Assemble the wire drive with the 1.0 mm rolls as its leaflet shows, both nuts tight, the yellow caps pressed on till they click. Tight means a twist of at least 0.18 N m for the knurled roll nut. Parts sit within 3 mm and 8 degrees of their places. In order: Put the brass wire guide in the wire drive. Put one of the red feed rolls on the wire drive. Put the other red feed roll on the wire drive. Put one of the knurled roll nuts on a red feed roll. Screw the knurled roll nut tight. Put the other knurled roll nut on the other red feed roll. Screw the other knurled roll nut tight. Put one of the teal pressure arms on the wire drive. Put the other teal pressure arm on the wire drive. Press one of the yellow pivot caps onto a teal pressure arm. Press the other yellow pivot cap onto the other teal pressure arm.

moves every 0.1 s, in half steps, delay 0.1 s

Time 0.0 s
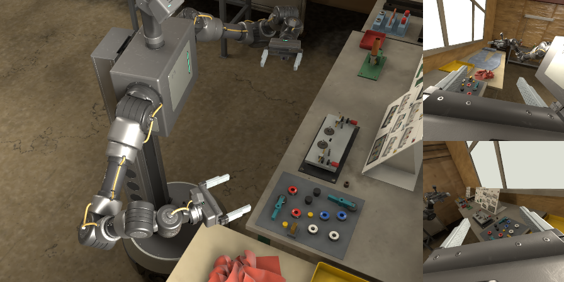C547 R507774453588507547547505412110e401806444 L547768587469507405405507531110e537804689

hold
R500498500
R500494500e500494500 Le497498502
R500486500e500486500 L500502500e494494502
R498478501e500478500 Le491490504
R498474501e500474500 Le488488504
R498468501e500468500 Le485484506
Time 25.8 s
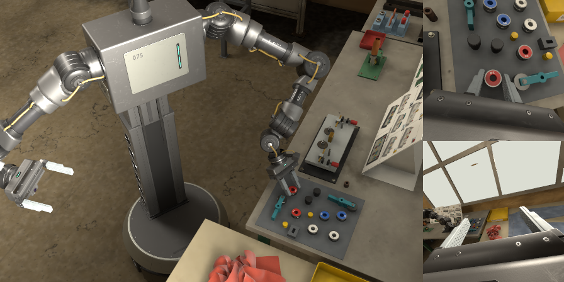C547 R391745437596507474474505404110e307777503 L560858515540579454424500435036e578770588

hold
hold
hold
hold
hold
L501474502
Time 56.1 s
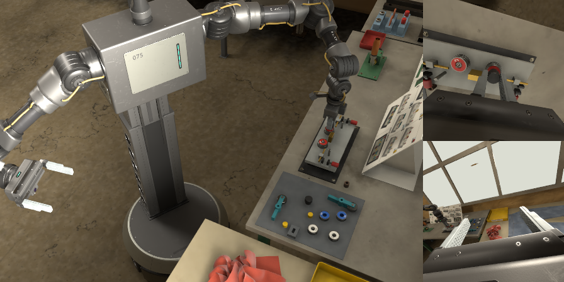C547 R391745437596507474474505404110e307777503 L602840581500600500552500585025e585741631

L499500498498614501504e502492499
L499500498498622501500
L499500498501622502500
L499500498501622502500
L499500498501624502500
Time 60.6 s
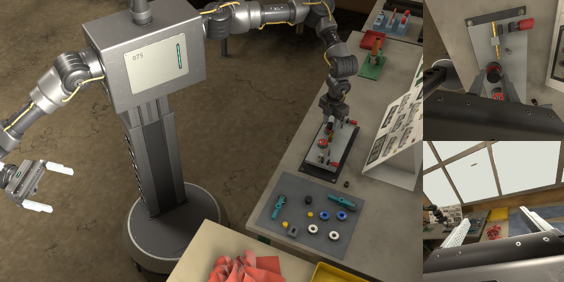C547 R391745437596507474474505404110e307778503 L602840581500600499578499437036e585740631

L500500500501376502500
L500500500500376500500
L500500500500378500500e502496499
L498500501500378500500
L499498498500376500500
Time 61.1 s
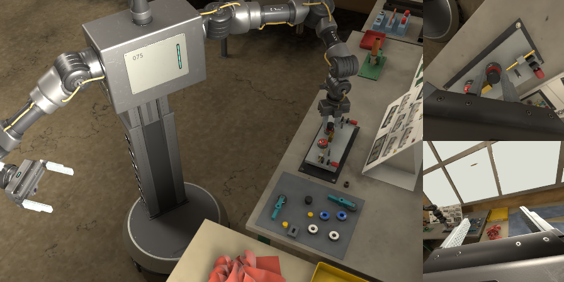C547 R391745437596507474474505404110e307778503 L602840581500600499593500537036e585740631

L498500501501380502500
L502500499500398500500
L500500500500420500493
L500500500500454500500
hold
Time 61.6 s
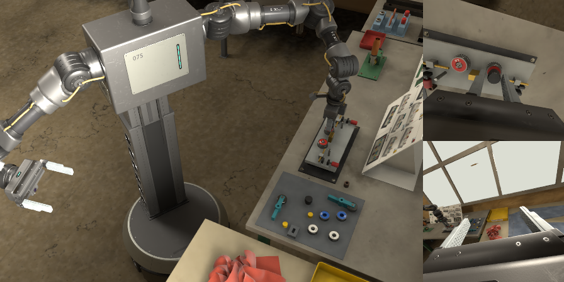C547 R391745437596507474474505404110e307778503 L602840581500600500542500591036e585741631

L500500500500498500493
L500500500500502500493
hold
hold
L499500498500500500493
L499500498500500500504
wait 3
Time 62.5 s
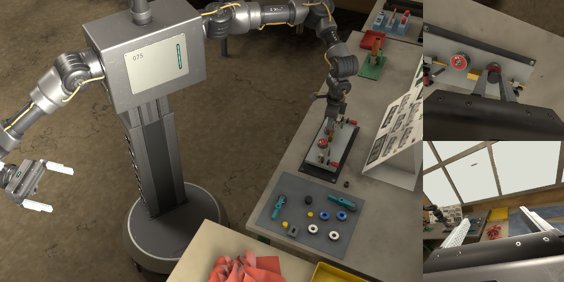C547 R391745437596507474474505404110e307778503 L602840581500600500539500592026e585741631

hold
L499500498500532500500
L499500498500568500500
L499500498500598500500
L499500498500608500500
L499500498500616500500
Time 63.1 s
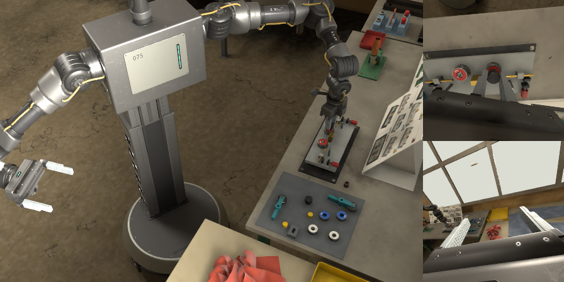C547 R391745437596507474474505404110e307778503 L602840581500600500583500556026e585741631

L499500498500616500500e502490496
L499500498500616500500
L499500498500616500500
L499500498500618500500
L499500498500616500500
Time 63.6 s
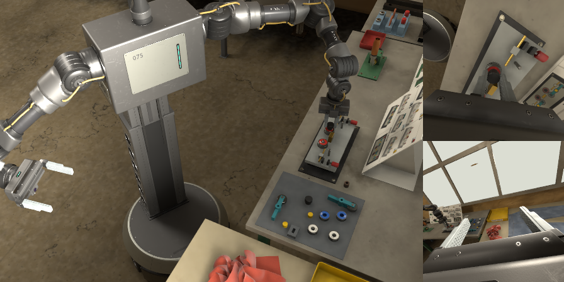C547 R391745437596507474474505404110e307778503 L602840581500600500592500461026e585740630

L499500498500618500500
L499500498500616500500
L499500498500616500500
L499500498500616500500
L499500498500618500500e502492496
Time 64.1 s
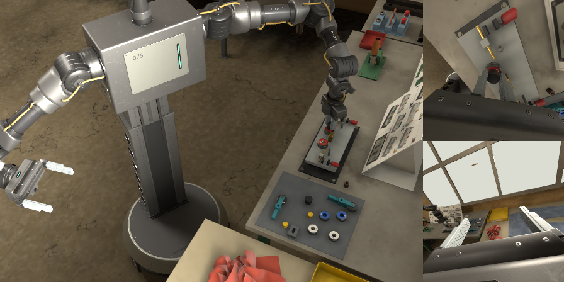C547 R391745437596507474474505404110e307778503 L602841581500600500527500404026e585740630

L499500498500618500500
L499498498500618500500
L499498498500616500500
L499498498500616500500
L499498498500616500500
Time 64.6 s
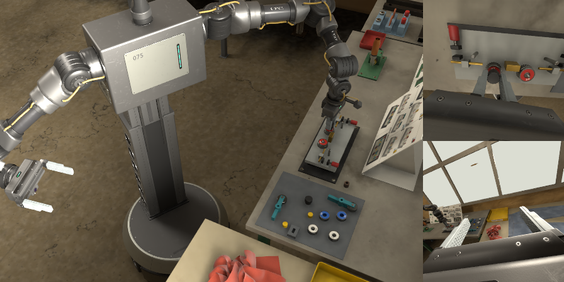C547 R391745437596507474474505404110e307778503 L602841581500600500433500426026e585739630

L499498498500606500500
L499498498500598500500
L499498498500588500500e502492496
L499498498500580500500
L499498498500572500500
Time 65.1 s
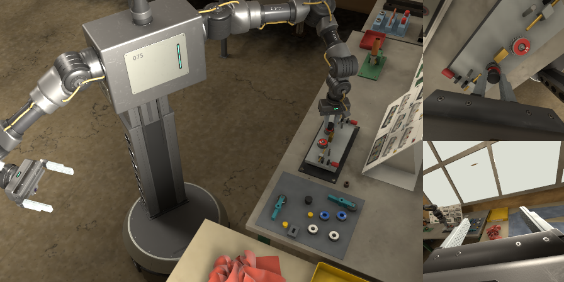C547 R391745437596507474474505404110e307778503 L602841581500600500400500507026e586738629

L500500500500560500500
L500500500500538500500
hold
hold
hold
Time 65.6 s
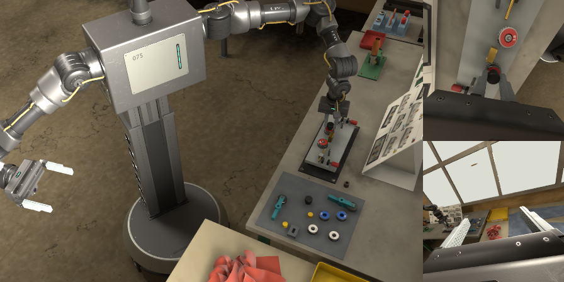C547 R391745437596507474474505404110e307778503 L602840581500600500406500534026e586738629

L501500502500502500510
hold
hold
hold
L498486497500498500500
L496462491500492500500
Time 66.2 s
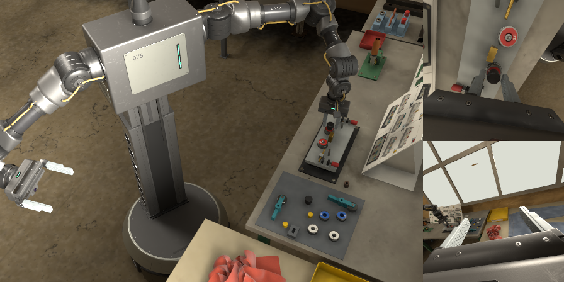C547 R391745437596507474474505404110e307778503 L602840581500600500406500534036e586738629

L489450471500474500500
L476458441500448500500
L466474416501428502508
L463488403501420502500
L463498403500418500500e510502413
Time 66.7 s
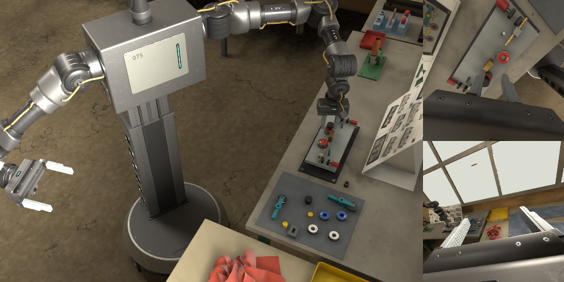C547 R391745437596507474474505404110e307778503 L596831566500600500401500490042e588736620

L463504406500418500500
L463504406500418500500
L462508408500420500500
L463508406500420500500
L463510406500418500500
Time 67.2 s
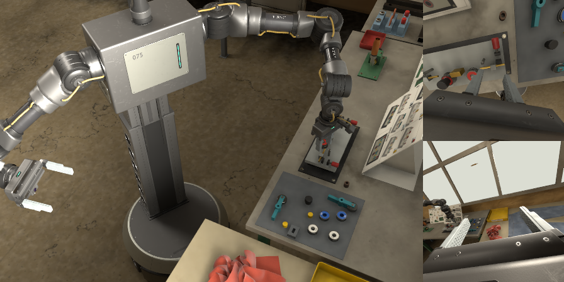C547 R391745437596507474474505404110e307777503 L587833542500600500431500428044e588739597

L464510404500418500500
L464514407500418500500
L464518407499420498500e472522409
L462524408499420498500e467524408
L464534410500422500500
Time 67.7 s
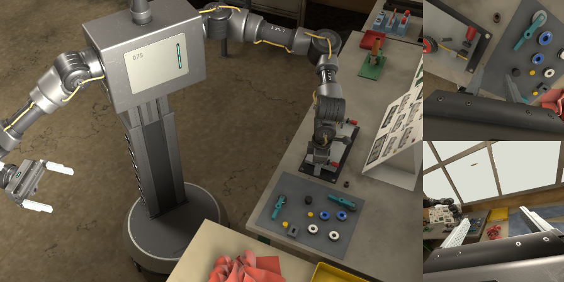C547 R391745437596507474474505404110e307778503 L578837518500600500494500400044e582745574

L465548412500422500500
L472560429500438500500
L482562451499460498500
L492548479499480498500
L499524496
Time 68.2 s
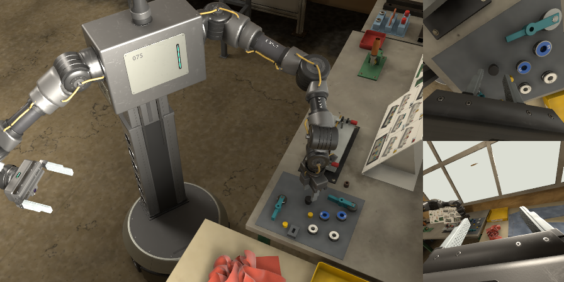C547 R391745437596507474474505404110e307777503 L572849503500600500538500408044e572754559

L501506502
hold
hold
L500512500
L500524500
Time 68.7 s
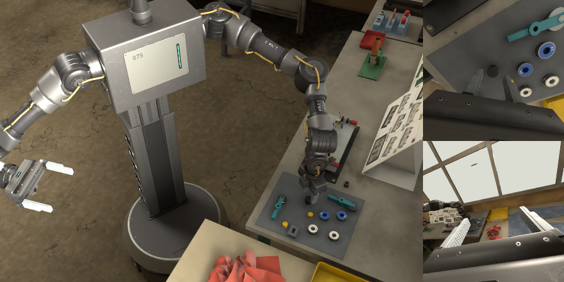C547 R391745437596507474474505404110e307778503 L572851503500600500540500408044e571757558

L500530503
L501526502
L500518500
hold
hold
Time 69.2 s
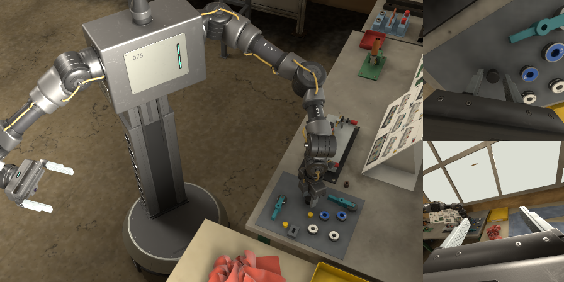C547 R391745437596507474474505404110e307778503 L572857503500600500540500408044e569760557

L501498502500500500460
L501498502500500500460
L500500500500500500460
L500500500
L500500500500500500471
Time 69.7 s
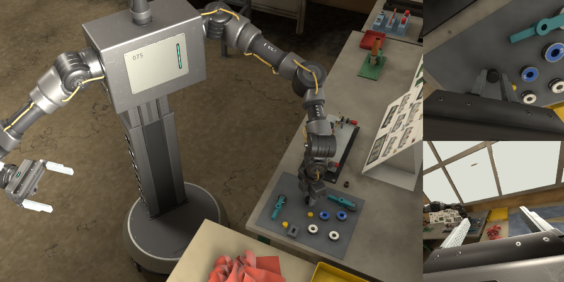C547 R391745437596507474474505404110e307778503 L572857503500600500540500408026e569760557

hold
hold
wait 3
L500474503500498500500
L502446506500494500500
L509422523500474500500
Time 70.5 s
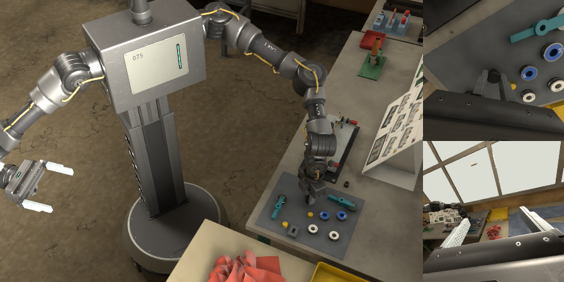C547 R391745437596507474474505404110e307778503 L572852503500600500541500409025e571757559

L516418545500452500500e544446550
L522430561500434500500e545442558
L524448569501424502500e540450565
L523466572501420502500e534462567
L525476571501420502500e530470567
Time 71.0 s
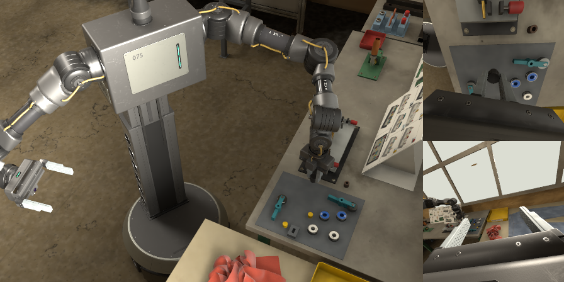C547 R391745437596507474474505404110e307777503 L577836518501600500583499444025e581745574

L525484571501422502500e525484571
L525488571501422502500e521482566
L525490571500420500500e518486569
L525490571500420500500e515488568
L523490572500420500500
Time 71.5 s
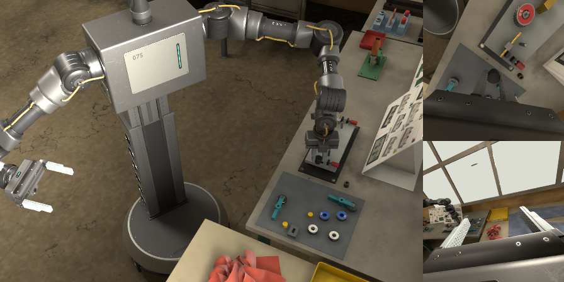C547 R391745437596507474474505404110e307777503 L584833535500600500600500509025e587741591

L523490572500420500500
L525492571500422500500
L527494570500420500500
L525500571501422502500
L524504569501424502500
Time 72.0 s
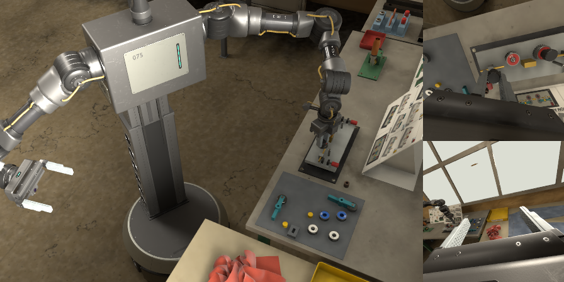C547 R391745437596507474474505404110e307777503 L590831553500600500571500571025e588741609

L521516559500434500500
L516522545500448500500
L509518526500472500500
hold
hold
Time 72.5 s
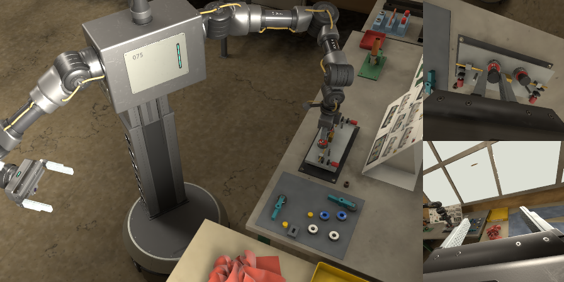C547 R391745437596507474474505404110e307777503 L593835563500600500540500592025e587742618

L499500498500500500500
hold
L500504500
L500510503
L498514501
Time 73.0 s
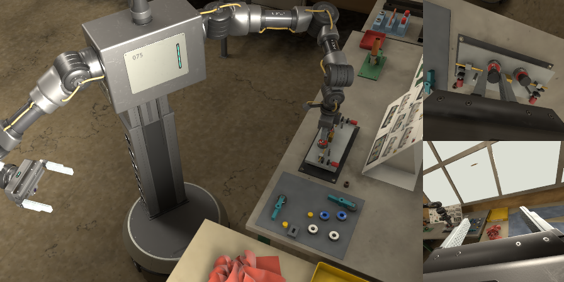C547 R391745437596507474474505404110e307777503 L593835563500600500540500592025e587742618

L500514500
L500514500
L500516500
L500512500
L500506500
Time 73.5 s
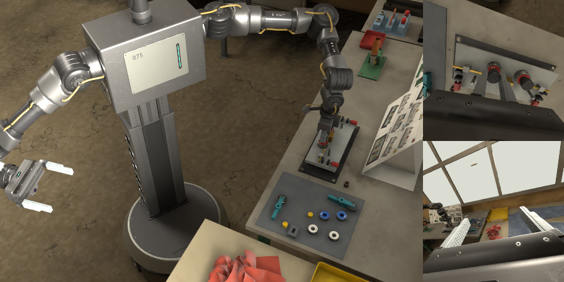C547 R391745437596507474474505404110e307777503 L593839563500600500540500592025e587744617

hold
hold
L499502498500536500500e502490496
L499502498500574500500
L499502498500606500500
L499502498500618500500
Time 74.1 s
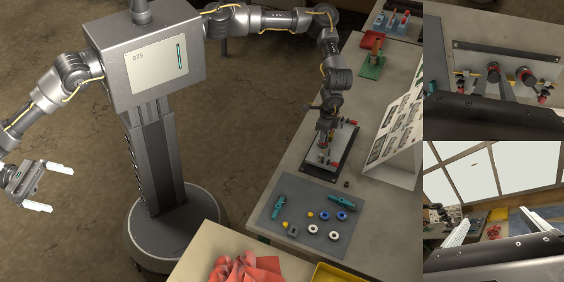C547 R391745437596507474474505404110e307778503 L593839563500600500567500574025e588742616

L499502498498628501500
L499502498498628501500
L499502498500628500500e500492497
L499502498500628500500
L499502498498628501500
